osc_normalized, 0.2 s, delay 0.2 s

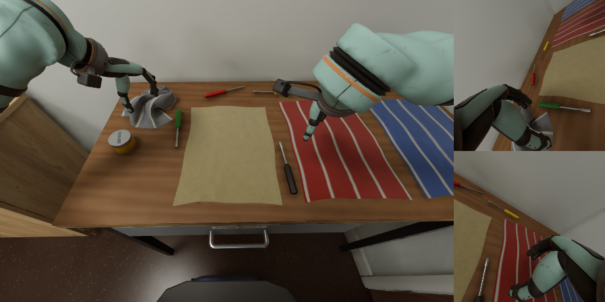R 482 -187 246, 0 0 -100, 82 -57 0, 59, tips 13 4 104, 17 74 105, 3 76 105. L 567 204 249, 0 0 -100, -84 54 0, 62, tips 13 -2 105, 18 -76 106, 4 -77 105. Base. Head 0 39. Camera 211 0 525, 59 0 -81, 0 -100 0

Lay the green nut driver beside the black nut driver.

[-0.051, 0.032, -0.049, 0.000, -0.005, -0.224, -0.09, 0.000, 0.016, 0.001, 0.000, -0.013, 0.000, 0.000, -0.019, 0.000, 0.084, -0.054, -0.054, 0.002, 0.010, -0.215, -0.18, 0.000, -0.006, 0.001, 0.000, 0.018, 0.000, 0.000, 0.026, 0.001, 0.000, 0.000, 0.000, 0.000, 0.000]
